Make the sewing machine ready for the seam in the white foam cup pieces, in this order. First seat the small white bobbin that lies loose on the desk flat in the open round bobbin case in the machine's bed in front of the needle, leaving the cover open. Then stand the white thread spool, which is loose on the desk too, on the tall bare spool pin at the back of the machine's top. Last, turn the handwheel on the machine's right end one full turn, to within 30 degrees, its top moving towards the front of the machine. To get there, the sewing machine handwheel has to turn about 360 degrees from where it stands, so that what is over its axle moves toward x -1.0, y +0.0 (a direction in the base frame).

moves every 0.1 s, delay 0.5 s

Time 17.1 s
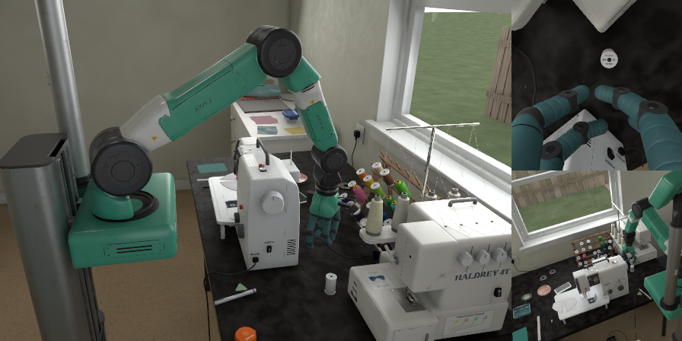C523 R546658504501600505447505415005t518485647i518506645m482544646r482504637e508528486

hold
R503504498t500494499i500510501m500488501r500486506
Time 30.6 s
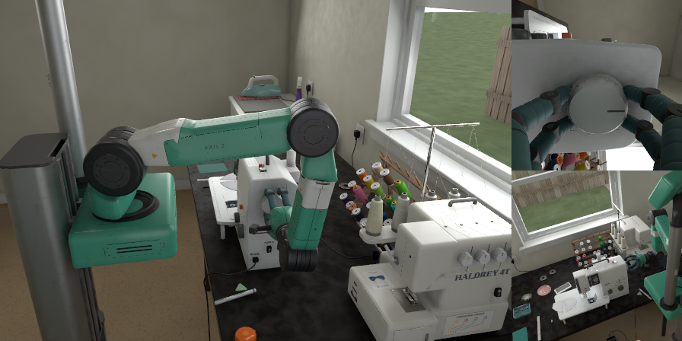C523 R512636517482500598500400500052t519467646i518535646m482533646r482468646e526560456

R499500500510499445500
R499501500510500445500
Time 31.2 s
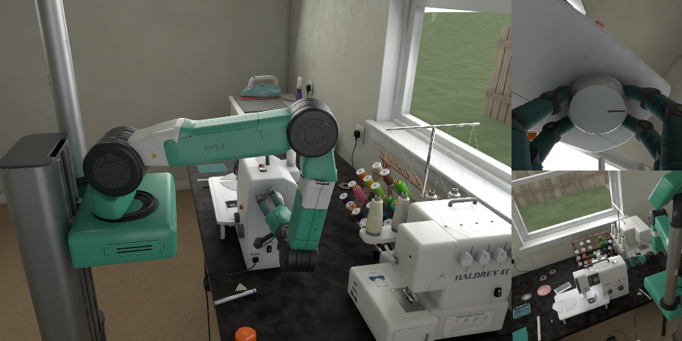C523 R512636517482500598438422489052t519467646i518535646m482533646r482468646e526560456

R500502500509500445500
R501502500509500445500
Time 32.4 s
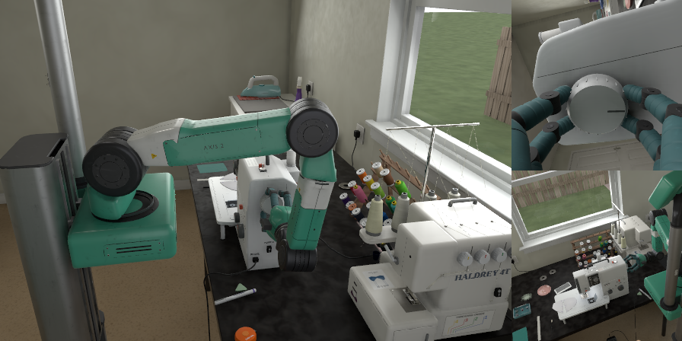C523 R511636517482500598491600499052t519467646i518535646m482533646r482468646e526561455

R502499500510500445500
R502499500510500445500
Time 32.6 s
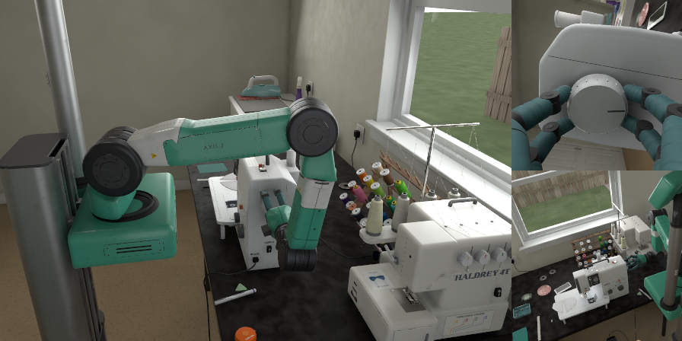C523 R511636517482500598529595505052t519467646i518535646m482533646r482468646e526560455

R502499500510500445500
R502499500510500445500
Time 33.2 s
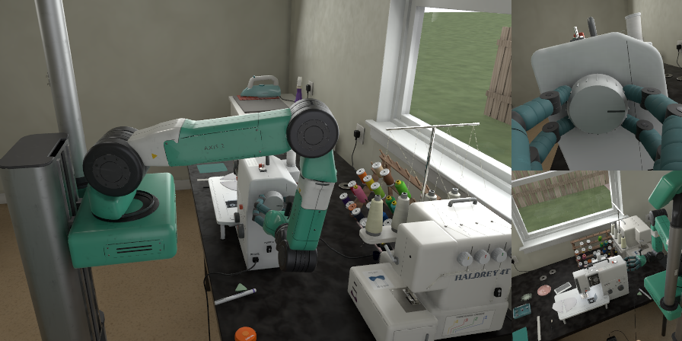C523 R511636517482500598597519518052t519467646i518535646m482533646r482468646e526561455

R500499500506500466500i501448474m501451475r501548477
R500499500504500475500i501448474m501451475r501547477
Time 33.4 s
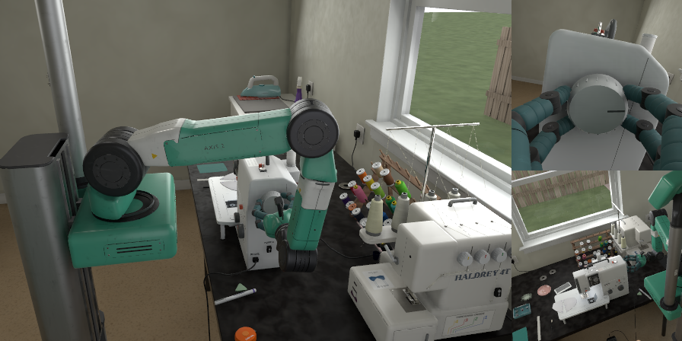C523 R511637517482500598594469517052t519467646i518535646m482533646r482468646e526561455

R499499500502500486500i501448474m501451476r501547477
Ri501448474m501451476r501547477
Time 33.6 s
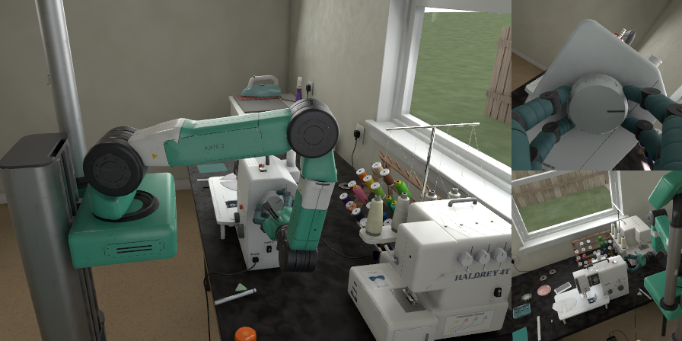C523 R511637517482500598575435514052t519467646i518535646m482533646r482468646e526561455

Ri501448474m501451476r501547477
Ri501448474m501451476r501547477
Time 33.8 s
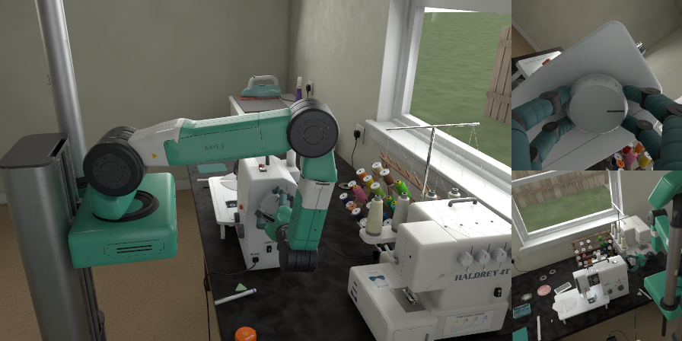C523 R512636517482500598552415510052t519467646i518535646m482533646r482468646e526561456

R499499499t499528491i501459484m501461485r501538486
Rt500510498i500485497m500485497r500514497
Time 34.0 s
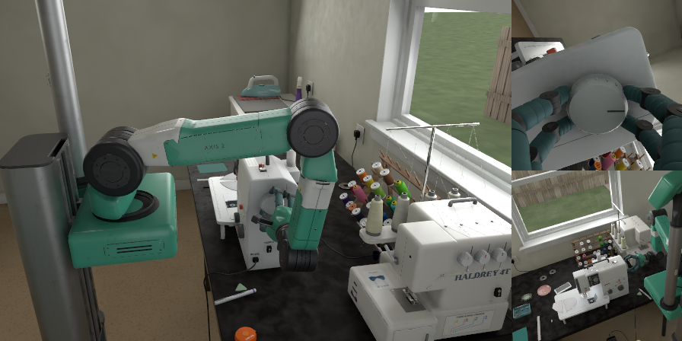C523 R512636517482500598534406507052t519467646i518535646m482533646r482468646e526560456

R500499498t500499500i500501500m500501500r500499500
Rt500497500i500503500m500503500r500498500
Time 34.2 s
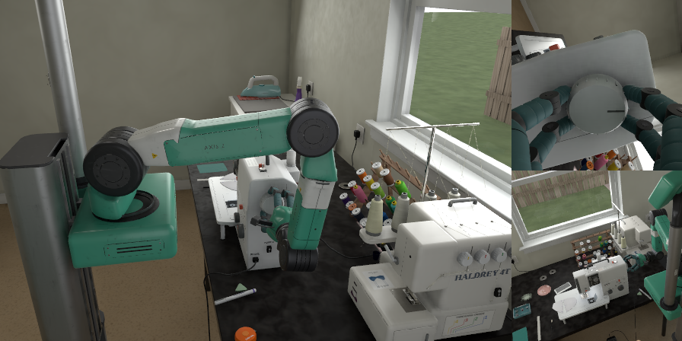C523 R512636517482501598530405506052t519467646i518535646m482533646r482468646e526560456

R500500498t500496500i500505500m500504500r500497500
R500500497t500484500i500517500m500517500r500483500
R500500497t499482500m500518500r500478499
R501500494t499488500i500511500m500513500r500485500
R502500489t499497500m500505500r500496500
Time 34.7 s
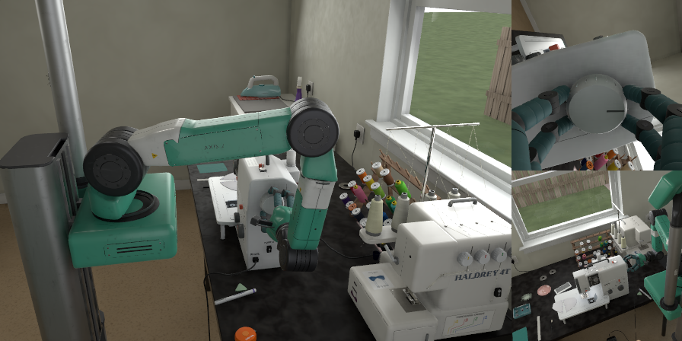C523 R512636517482501598530405506055t519465646i518535646m482534646r482466646e526560455

R503500482m500501500
R504500477
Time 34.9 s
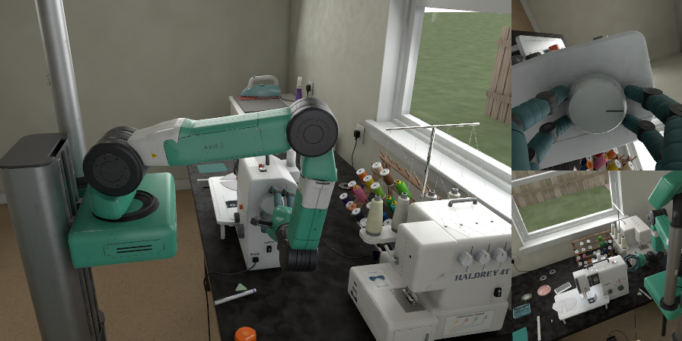C523 R512636517482501598530405506059t519462646i518538646m482536646r482464646e526560455

R505500475
R505500475
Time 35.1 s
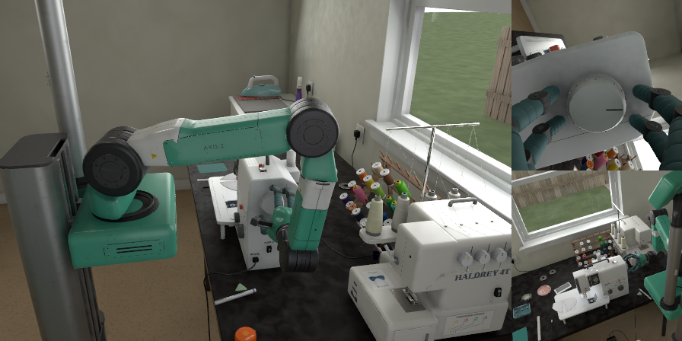C523 R512636516482501598530405506083t519450646i518549647m482548647r482451647e526560454

R504500479
R503501484
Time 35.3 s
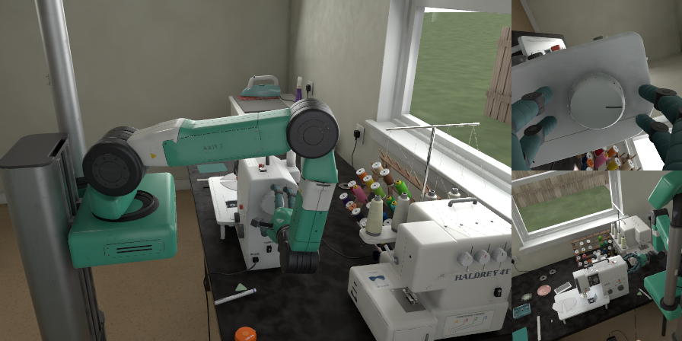C523 R512636515482501598530405506090t518446646i518552646m482553647r482445646e526560452

R502501492
R500500497
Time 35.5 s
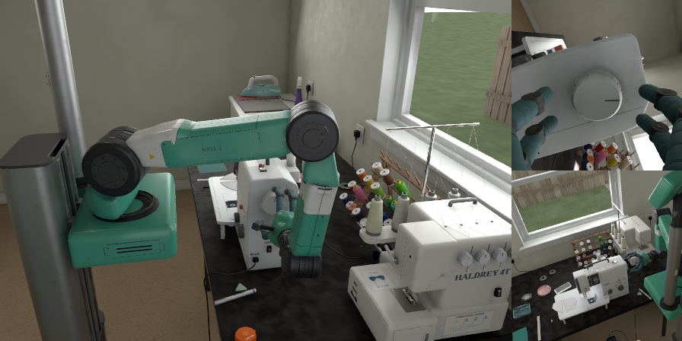C523 R513636510482501598530405506090t518447646i518553647m482553647r482446647e525560448

hold
hold
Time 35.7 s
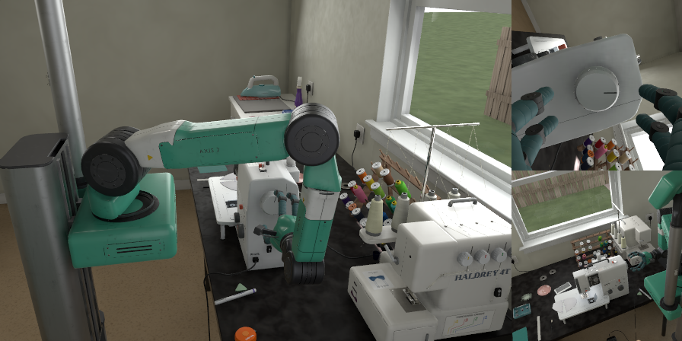C523 R514636504482501598530405506090t518447646i518553647m482553647r482447647e525560443

hold
hold
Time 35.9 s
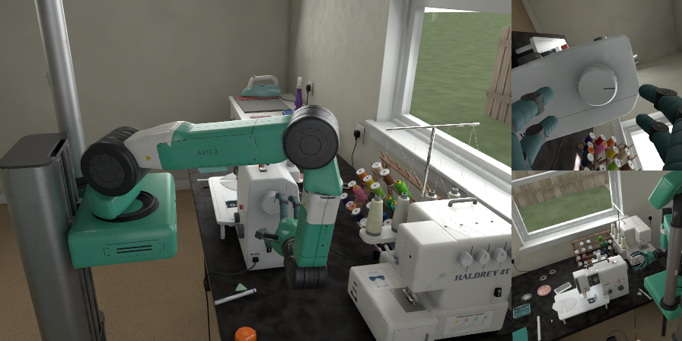C523 R514636501482501598530405506090t518447646i518553647m482553647r482447647e524560439

hold
hold
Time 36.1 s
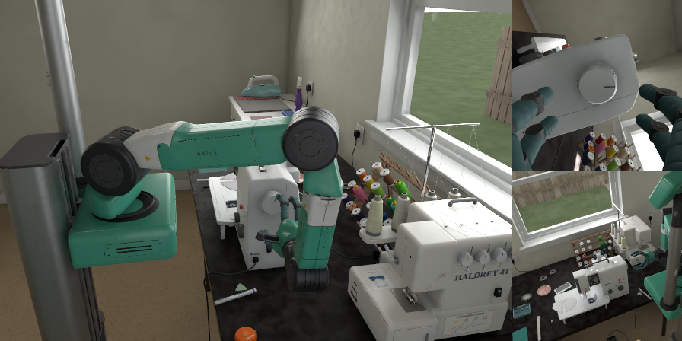C523 R515636500482501598530405506090t518447646i518553647m482553647r482447647e524560439

hold
hold
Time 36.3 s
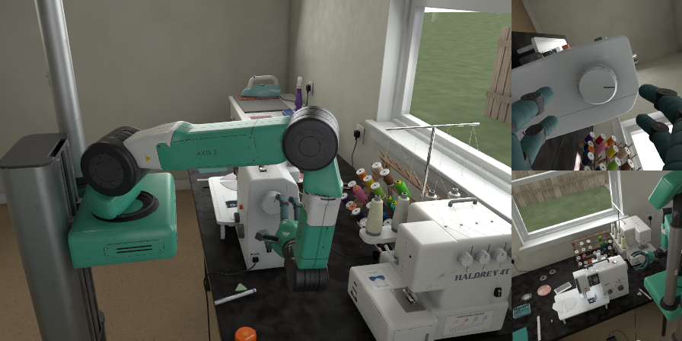C523 R514636500482501598530405506090t518447646i518553647m482553647r482447647e524560438

hold
hold
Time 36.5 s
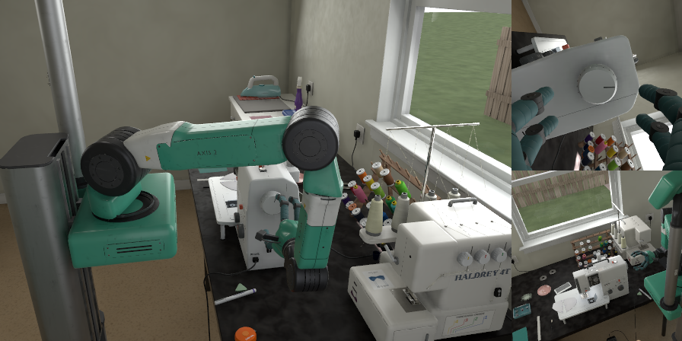C523 R515636500482501598530405506090t518447646i518553647m482553647r482447647e524560438

hold
hold
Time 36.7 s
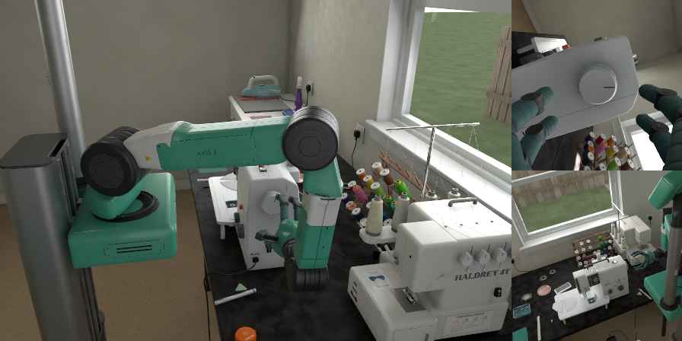C523 R514636500482501598530405506090t518447646i518553647m482553647r482447647e524560438

hold
hold
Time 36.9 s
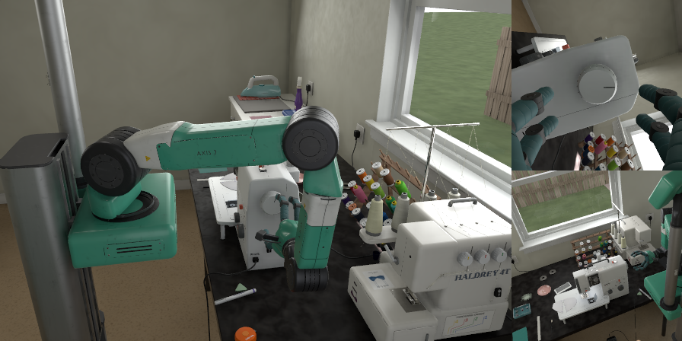C523 R514636500482501598530405506090t518447646i518553647m482553647r482447647e524560438

done
